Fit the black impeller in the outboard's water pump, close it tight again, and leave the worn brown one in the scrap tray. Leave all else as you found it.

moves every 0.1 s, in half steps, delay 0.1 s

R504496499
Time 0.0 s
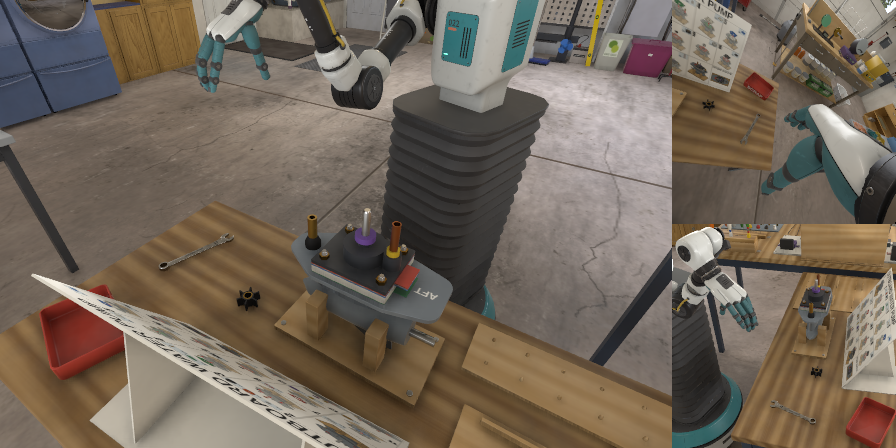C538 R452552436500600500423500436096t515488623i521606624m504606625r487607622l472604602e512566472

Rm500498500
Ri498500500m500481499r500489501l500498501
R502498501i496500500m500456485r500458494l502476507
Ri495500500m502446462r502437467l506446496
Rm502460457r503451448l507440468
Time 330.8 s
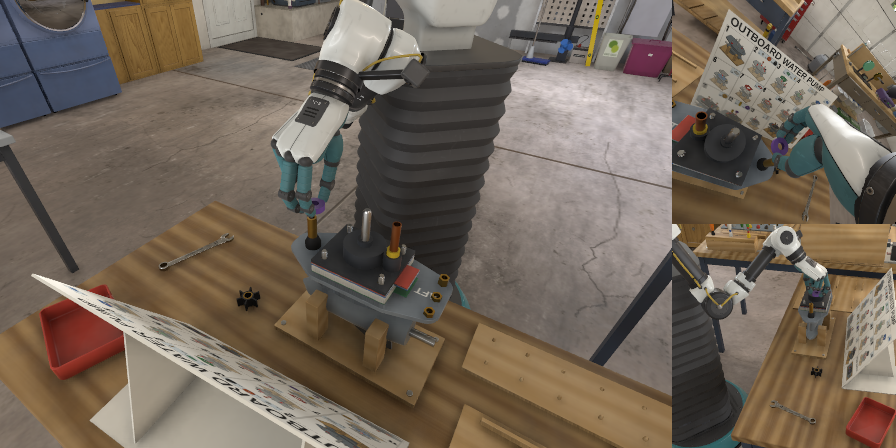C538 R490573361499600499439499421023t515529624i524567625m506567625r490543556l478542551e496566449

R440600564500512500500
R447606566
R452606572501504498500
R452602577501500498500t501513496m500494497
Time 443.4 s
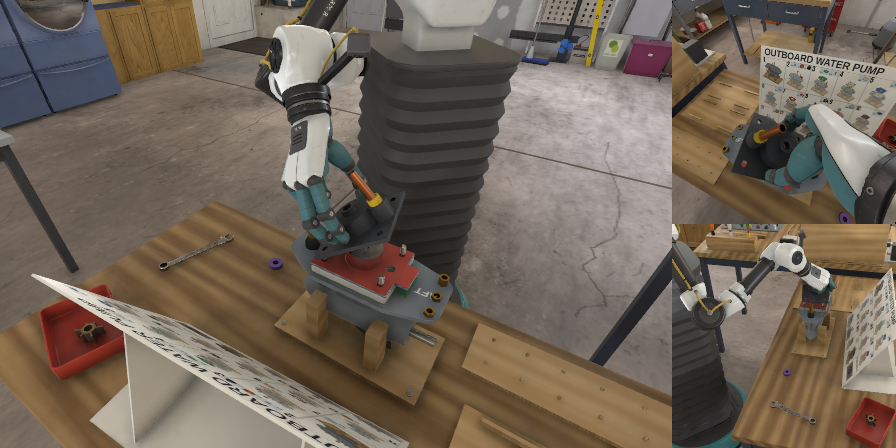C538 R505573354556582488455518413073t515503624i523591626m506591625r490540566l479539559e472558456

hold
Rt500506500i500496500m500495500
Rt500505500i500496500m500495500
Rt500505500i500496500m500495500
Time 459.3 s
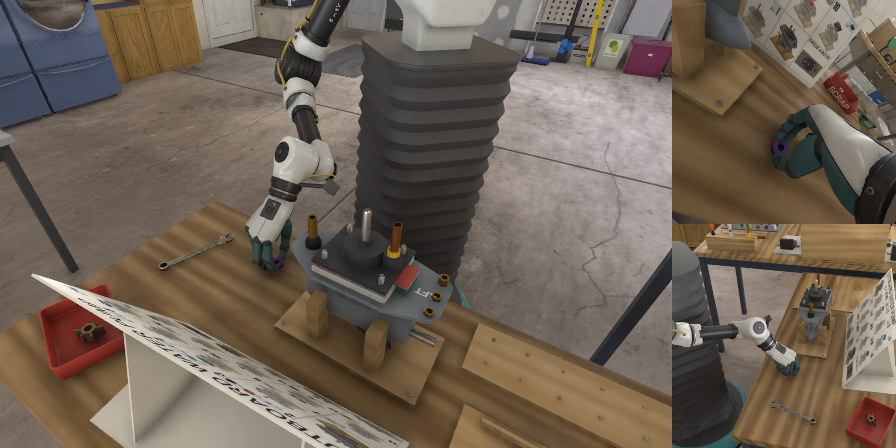C538 R468635397500600500447500415022t515527624i524564625m506565625r490540562l479540555e476563495

Rt502516496i499492498m500493498r500500497l500500498
Rt501514497i499494498m500495498l500500498
R500486500t501509498i499496499m500497499r500501497l500500498
R500464500t500506499i499497499m500498499l500501498
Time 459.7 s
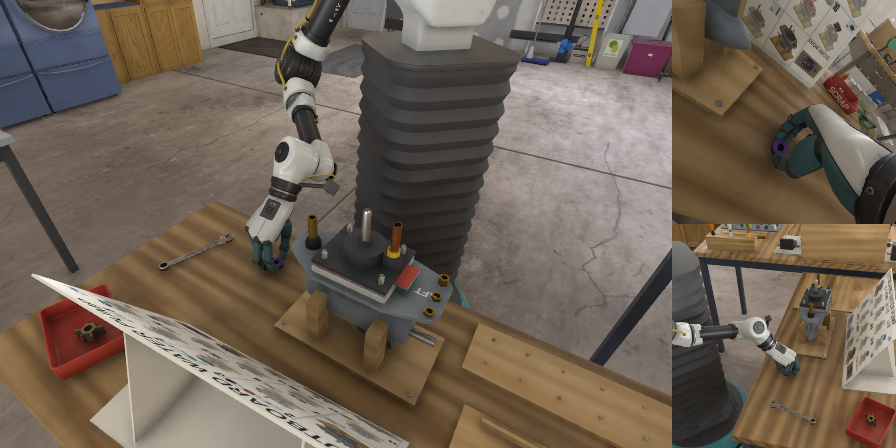C538 R468635397500600500447500415023t515527624i524564625m506565625r490540559l479540553e475563495

R501454498t500505499i499498499m500498499l500501499
R503468499t500504499m500499499r500501501l500501501
Rt500503500i500498500m500499500r500501502l500500502
Rt501506498i500496499m500497499r500500502
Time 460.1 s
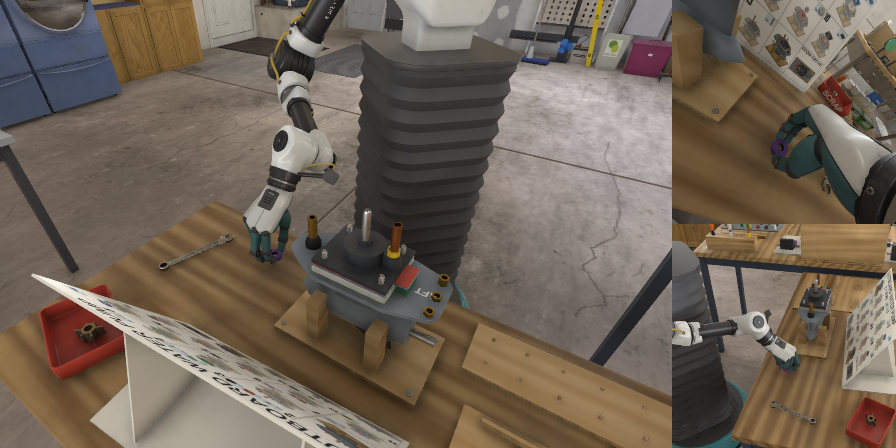C538 R468629397500600500447500415024t515526624i523565625m506566625r490541558l478541553e472560496

Rt501511498i499494499m500495499r499500500
R503494497t501509498i499495499r499501498l500500499
R508474488501504503500t501510498i499495499l500501498
R517448476501508503500t501509498r500501498
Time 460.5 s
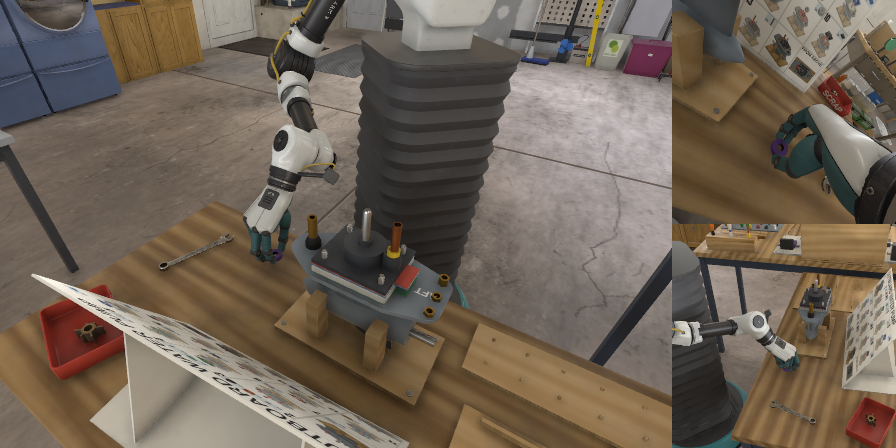C538 R468628397500600500446500416023t515527624i524565626m506565625r489542558l478541553e472560495

R530420457501512504500t500507499i500496499m500497499
R540402444501514503500t500505499i500497499m500498499
R546388433501512503500t500504499i500498499r500499501l501499501
R547386436499510502500t500503499m500499499r500499502l501499502
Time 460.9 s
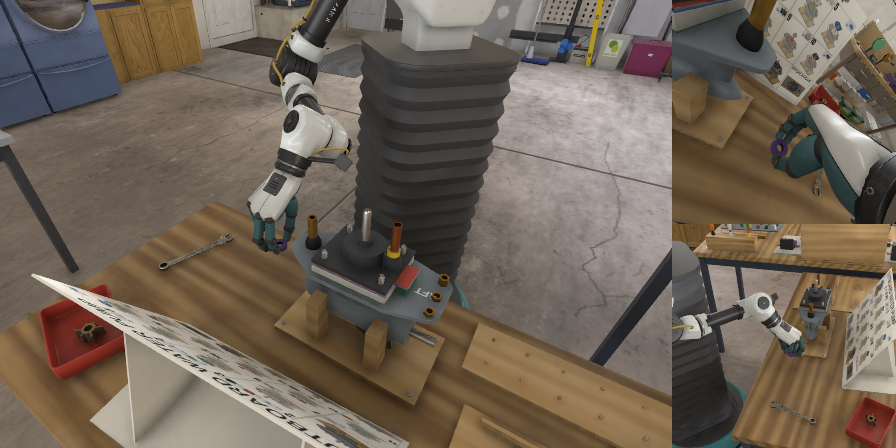C538 R474611387498600501439499420024t514526625i524565625m506566625r490542557l478541552e475564486

R545382437499508504500r500499503l501499503
R546380442497506503500t501507499i499497499m500497499
R546380442497502501500t501511498i499495499m500495499l501500500
R551384444498498499500t502516496i499492498m500493498r500501498l500500498
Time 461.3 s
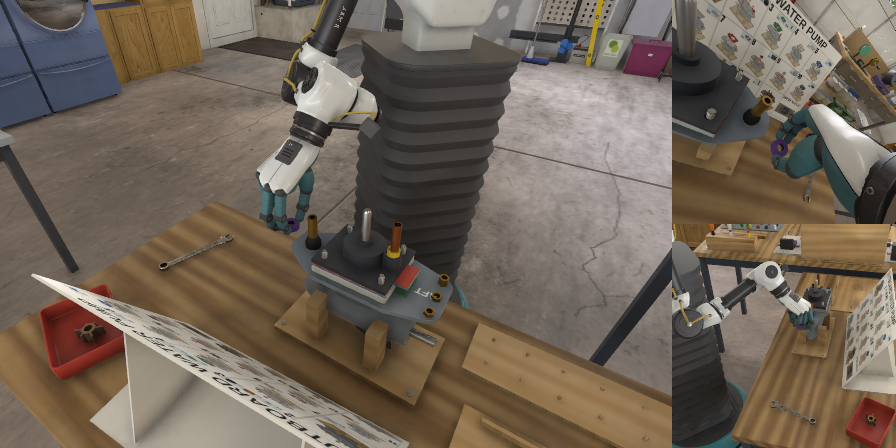C538 R482589376497600499436497423024t515526624i524565625m506565625r490541560l479540555e485568470

R559392440499494497500
R568404437499490497500t501512497i499494499m500494498r500501497l500501498
R581422431499482496500t501509498i499495499m499496498
R591434428501478496500t501507499i499496499r500501498l500501499
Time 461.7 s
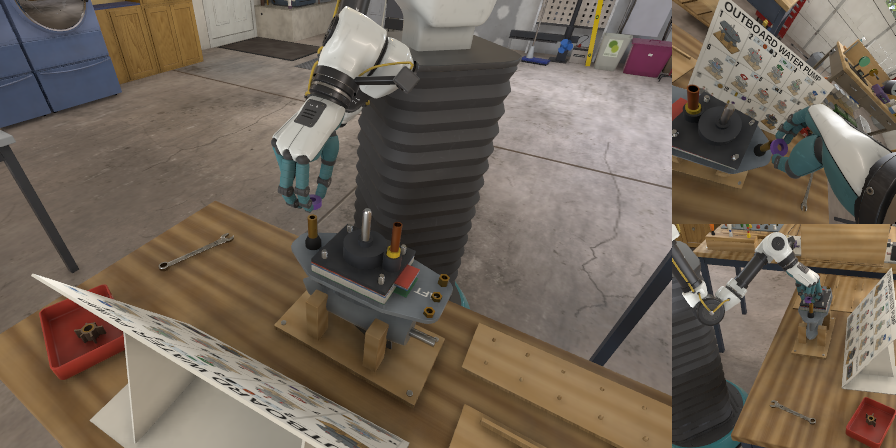C538 R494571364499600498441498419023t515527624i524564626m506565625r490542557l478541552e501568450

R588450435503476497500t501505499i499497499m500497499r500500499
R577462448503478499500t500505499m500498500r500500501l500500501
R552484467500484500500t500504499i499498499r500499502l501499502
R529500483500492500500r500499503
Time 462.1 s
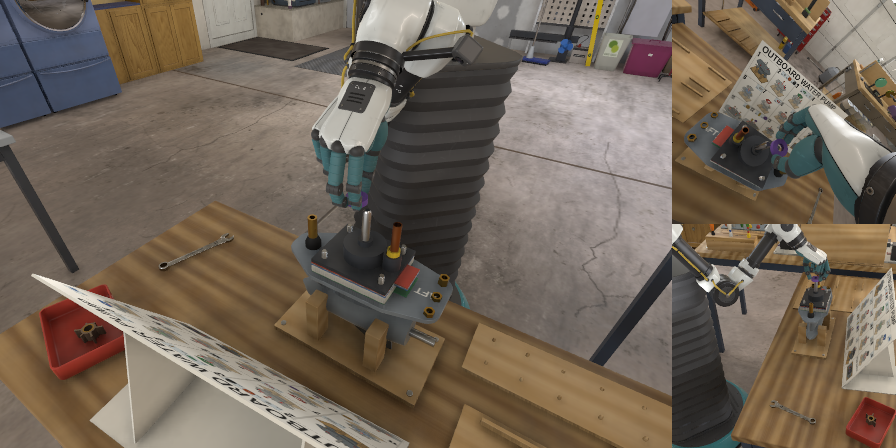C538 R509564353500600500453500412024t515526625i524565625m506565625r490542558l478541553e518564438

R512506496500496500500m500498499l501499502
Rt500506499i500497500m500497499
Rt501510498i500495499m500496498r500500499l500500499
Rt501511497m500495498r500501498
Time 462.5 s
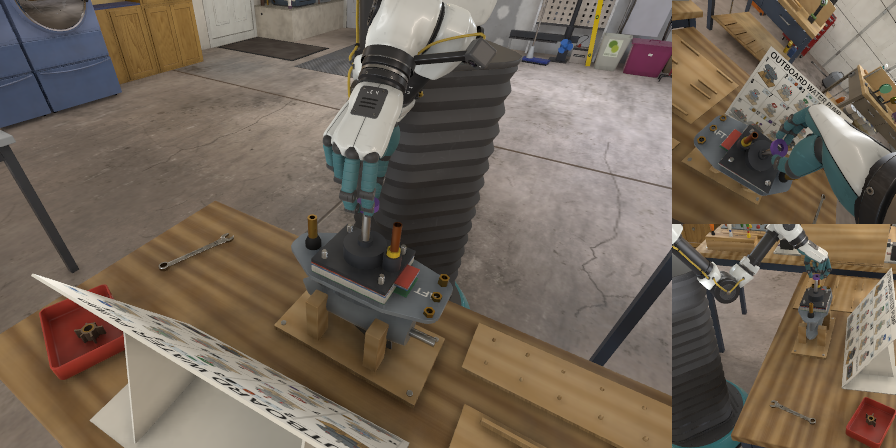C538 R510565352500600500455500411024t515526624i524565625m506565625r490542560l479540554e519564438

Rt500509498m500496499r500501497l500501498
Rt500508498i499496499
Rl500501499
R501496504t501507499
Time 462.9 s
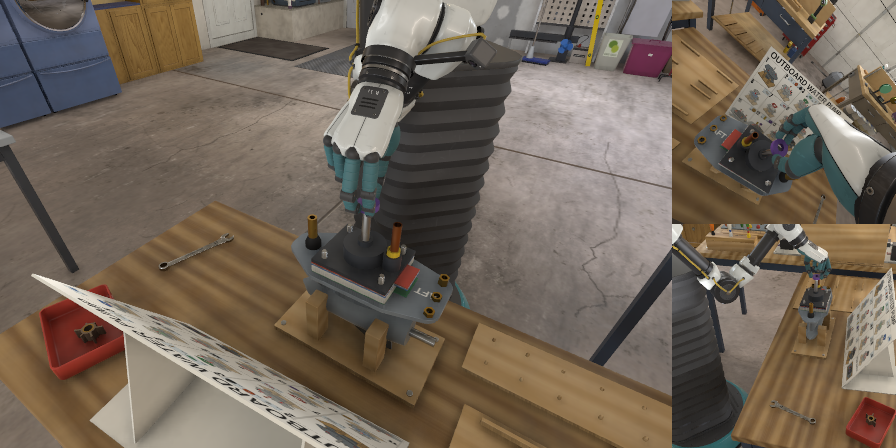C538 R510565352500600500455500411023t514526624i524564625m506565625r490543557l478541552e519564438

R500496506m500497499
Rt501507499i499497499
Rt500506499m500498499r500500501l501499501
Rt500504499i500498499r500499502l501499502
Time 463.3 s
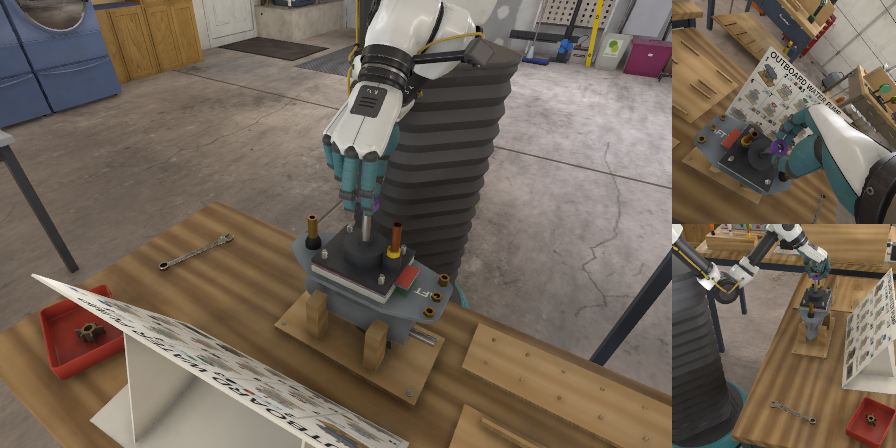C538 R510565353500600500455500411024t515526625i524564625m506565625r490543557l478542552e519564438

Ri500498500r500499502
Rr500499502l500499502
Rt500507499i499496500m500497499
Ri499496499r500500499l500500499
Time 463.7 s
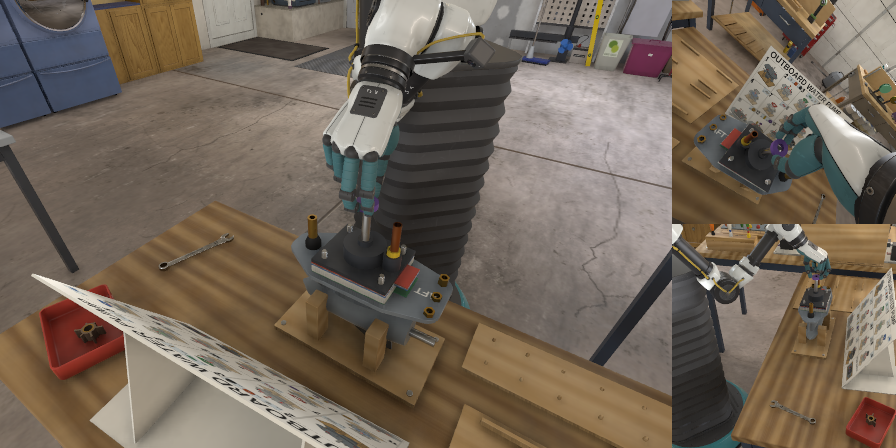C538 R510565353500600500455500411024t514526624i524565626m506565625r490541560l478540554e519564438

hold
Rt501505499i500498499m500498499l500501499
Rt501504499r500500501l501500501
R504498501t501503499i500499499m500499499r500500502l501500502
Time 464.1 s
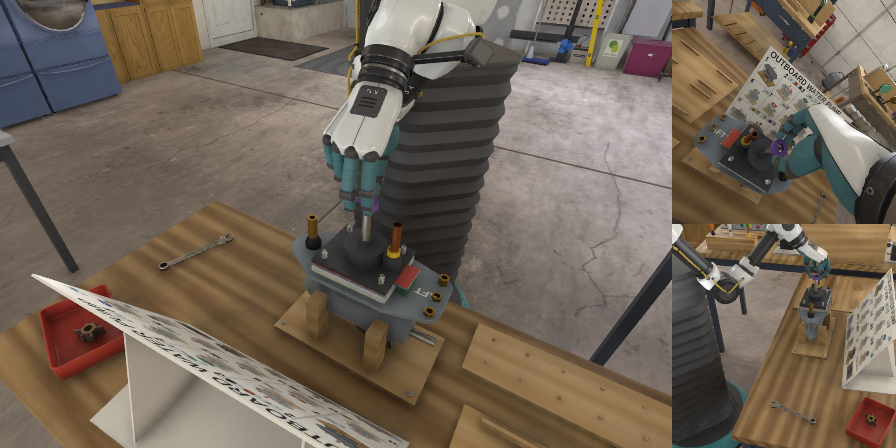C538 R510565352500600500455500411024t514526625i524565625m506565625r490541559l478541553e519564438

R504500501m500499500r500500503
R504506501t500505499i499497500m500498500l500500502
R502510501t500510498i499495499m500496499r499500500l500500501
R501512503t501515496i499492498m500493497r499500498l500500499
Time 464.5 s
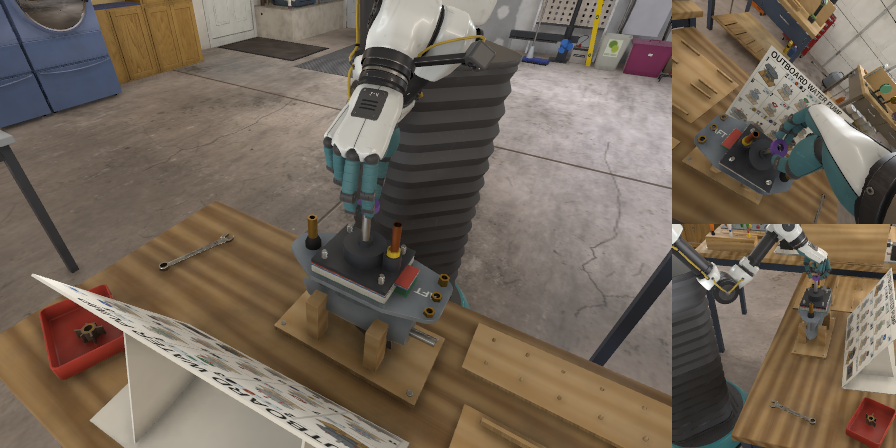C538 R510567352500600500455500411024t514526624i524565626m506565625r490541561l479540556e519565439

R501508503t501514497i499493498l500500498
R501504503t501512497i499494498m500495498r500501497l500501498
Rt501510498l500501498
Rt501509498i499495499m500496499r500501497l500501498
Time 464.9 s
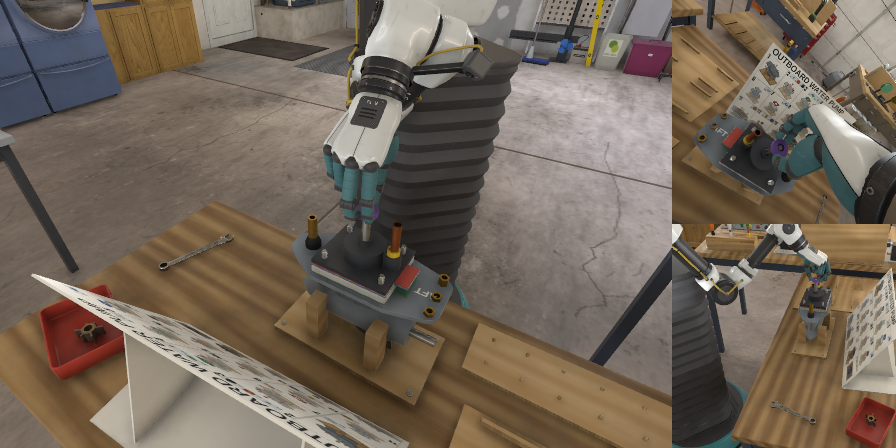C538 R510568352500600500455500411023t514527624i524564625m506565625r490542558l478541553e519565440

Ri499496499
Rt501508498r500501498l500500499
R501510503t501507499i500496499m500497499
R501528503t501506499r500500501l501500500
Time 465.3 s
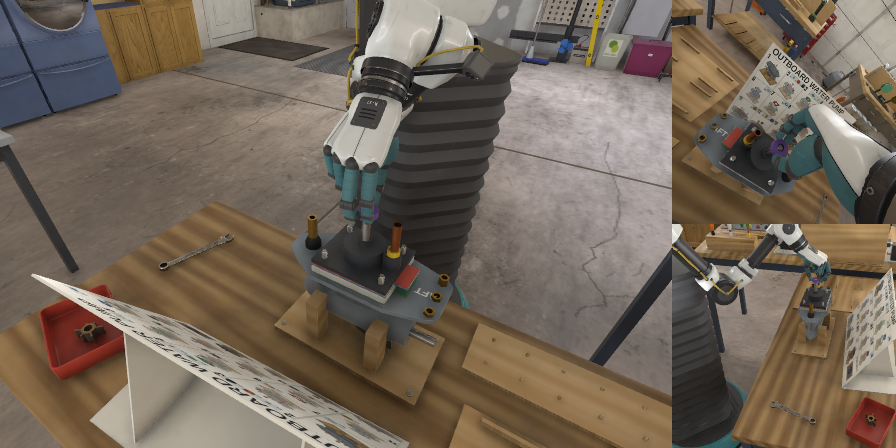C538 R510569352500600500455500411024t514526624i524564625m506565625r490543556l478542551e519565440

R503540503
R503540503i499497499l501500501
R501532503t500505499i499498499m500498499r500499501l501499501
R501526503r500499502l500499502
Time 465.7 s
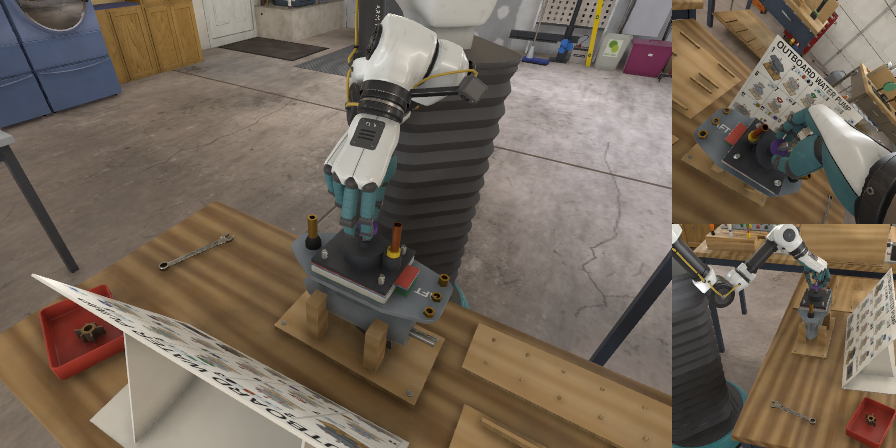C538 R510577352500600500455500411024t515526625i524564625m506565625r490542557l479541552e518567444

Rt500506499
R501504503t500508498i499496499m500496499
Rt501510498i499495499r500501499l500501499
Ri499494499m500495499r500501498l501501498
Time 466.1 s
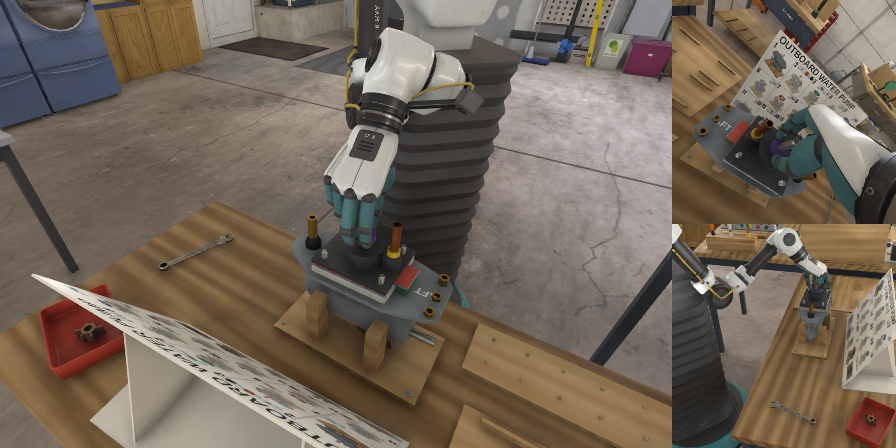C538 R510579352500600500455500411024t514526624i524565625m506565625r490542559l478541553e518568445

Rt501510498m500495498r500501498
Rt500506499i500497499m500497499r500500499l500500499
Rt500501500i500500499m500499500r500500501l500500501
Rt500498500i500502500m500502500
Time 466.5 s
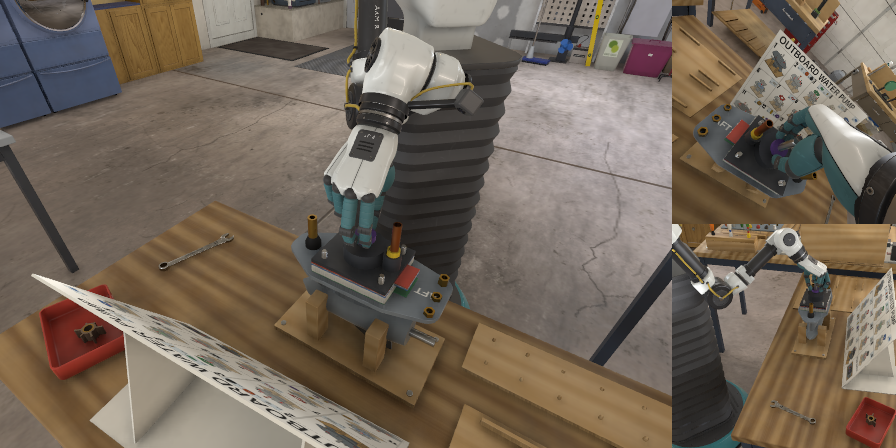C538 R510579352500600500455500411024t514526625i524565625m506565625r490542557l478541552e518568445

Rt500497500i500504500m500504500l500500501
Rt500494500i500508500m500508500r500499502l500499501
Rr500500502l500499502
Rt501497500r500500502l501498503
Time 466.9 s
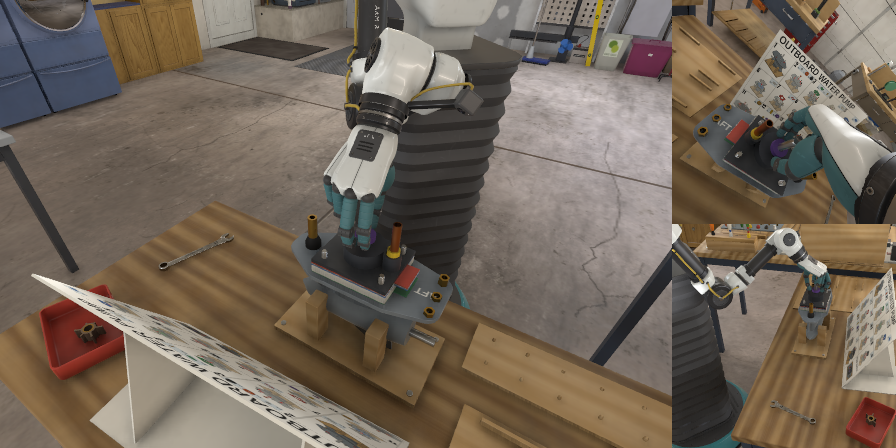C538 R510579352500600500455500411037t514520625i524572625m506572625r490542560l478541554e518568445

Rr500500502l501499503
R504496501r500500502l501499503
Rr500500502
Rr500500502l500500502
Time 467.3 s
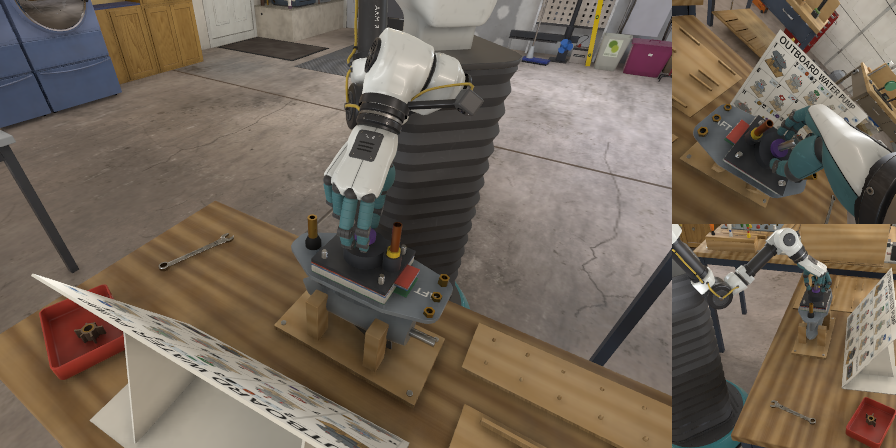C538 R510579352500600500455500411039t515519625i524573625m506574625r490542562l479539557e518568445

Rr500500502l500500502
hold
R501496503r500499501
R501480503
R501460503r500499501
R502436501
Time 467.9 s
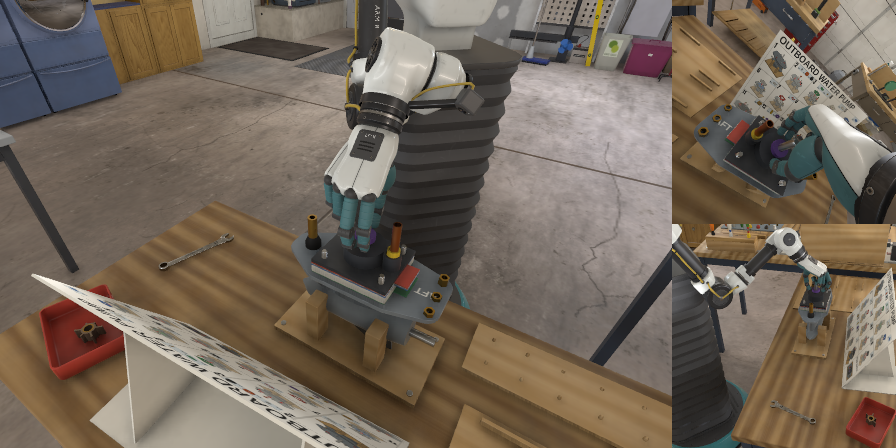C538 R510577352500600500455500411039t515519625i524573625m506574625r490541565l479539559e518567444

R501422503r500499501
R501426503
R501440504
R501462504
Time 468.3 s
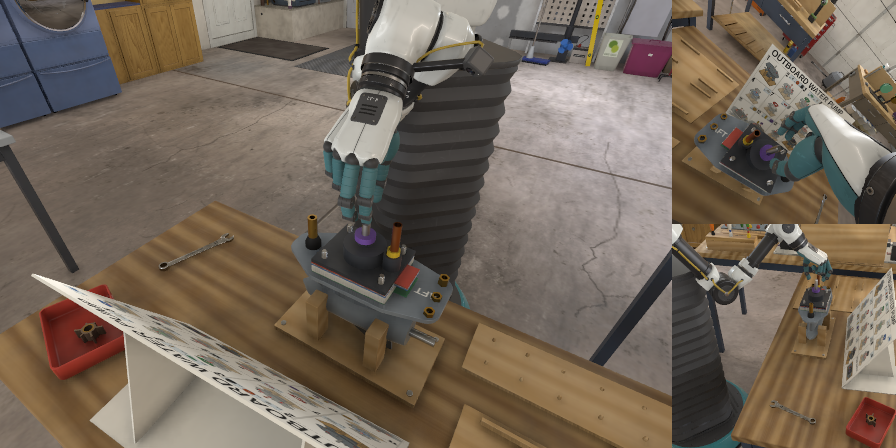C538 R510566352500600500455500411039t515519625i524573625m506574625r490540566l479539559e519565438

hold
hold
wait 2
Rt500498500i499504501m500498499
Rt500490501i498513502m499485490
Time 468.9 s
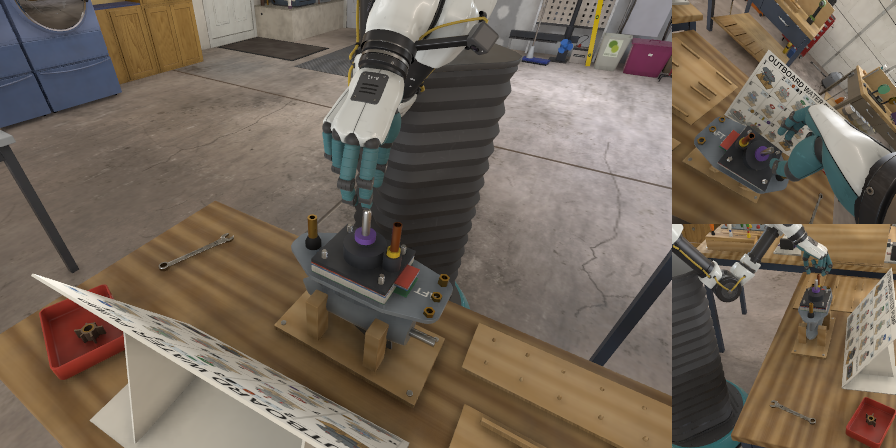C538 R510561353500600500455500411039t515519625i524573625m506574625r490540566l479539559e519563436

Rt500478501i496524501m499475474
Rt500473499i493525498m500474460
Rt500479497i494518496m501487463
Ri496508497m501495481
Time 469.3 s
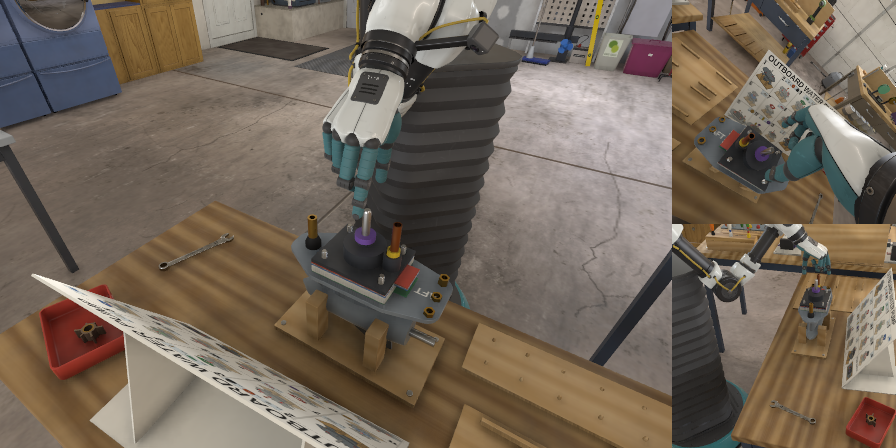C538 R510561353500600500455500411063t515495625i518601626m506545590r490540566l479539559e519563436

Rm500498493
Rm500500496
hold
hold
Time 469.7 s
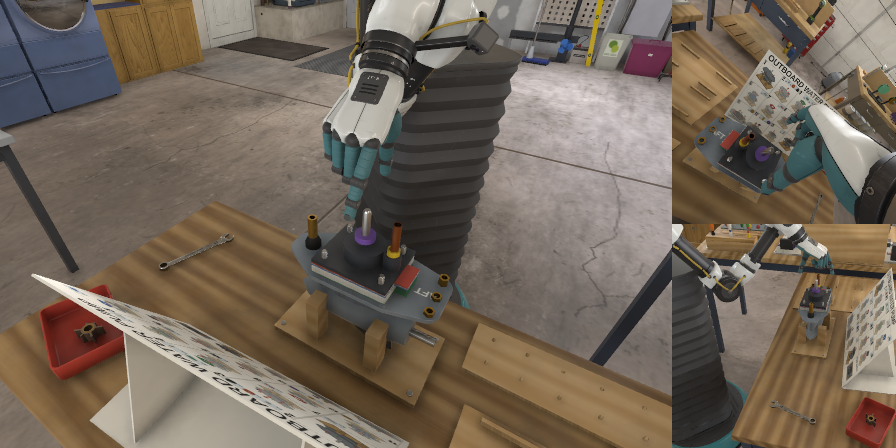C538 R510561353500600500455500411072t515488623i515606623m506543575r490540566l479539559e519563436

hold
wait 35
R513504494501508498500t500509501i499484501
R524512487502514494500t500512501i499481497
R532518481503518492500t500513500i500484493
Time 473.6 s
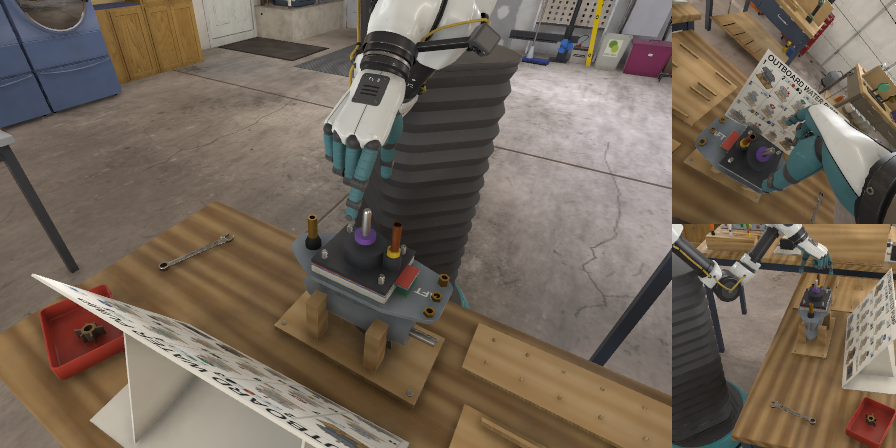C538 R512563351502600500451501413056t515496624i515591624m506544574r490540566l479539559e522563435

R534518480503520492500t500511496i501487484
R532516479502520494500t500512489i501489487
R532516481501518496500t501512484i502490492
R531518483501516496500t501510487i502491498
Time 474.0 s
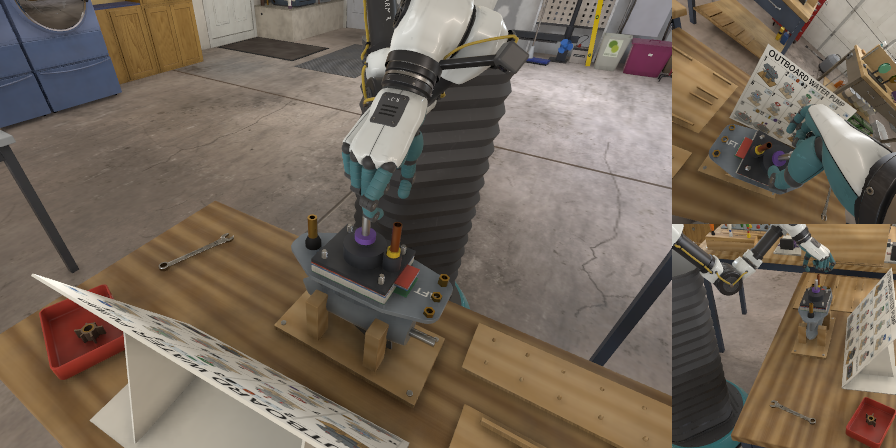C538 R518566347506600502441505420032t516512614i516575608m506544574r490540566l479539559e528560433

R533518484501516496500t501512493i501495500
R533518484501518498500t501510498i500495500
R533516484501518498500t501508499i500499499
R535518485500516500500t500503498i501494497m500500499r500500499l500500499
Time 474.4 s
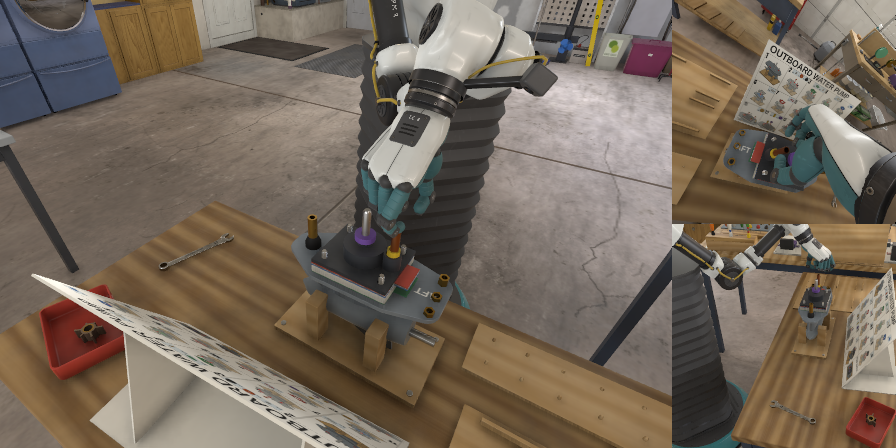C538 R524571344508600502432507427016t517525607i517568608m506543574r490540566l479539559e534558432

R534518486500516500500t500499499i501497500m501500500r499500500l501500500
R534520486499514502500t500501500i500498501r500500501
R534520488501516503500t500503501m500500501r500500501l500500501
R532522488501514503500
